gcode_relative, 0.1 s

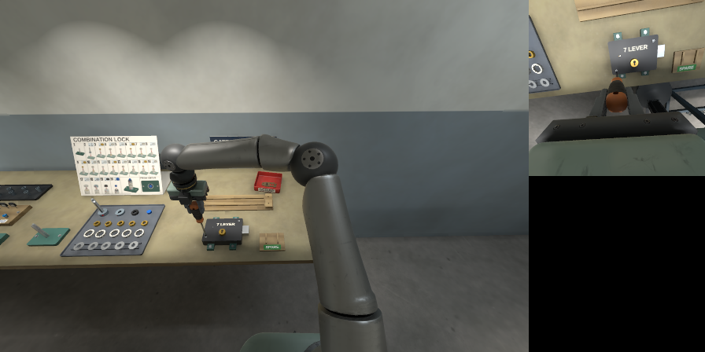R 456 393 215, 2 -1 -100, -1 -100 1, 31. Camera 17 151 750, 76 1 -65, 1 -100 0

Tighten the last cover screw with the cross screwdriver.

G91 G1 X0.5 Y-0.7 Z0.2 A0.0 B0.0 C13.0 S22.4
